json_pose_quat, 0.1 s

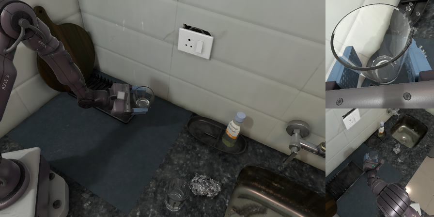R 403 193 201, 96 0 -27, -13 -88 -46, 62. Camera 299 -318 749, 22 63 -75, 96 -27 6
{"arm": {"position": [0.403, 0.193, 0.201], "rotation": [0.148, -0.773, 0.196, -0.585], "gripper": 0.062}}

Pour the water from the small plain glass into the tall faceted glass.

{"arm": {"position": [0.390, 0.231, 0.190], "rotation": [0.115, -0.799, 0.076, -0.585], "gripper": 0.059}}
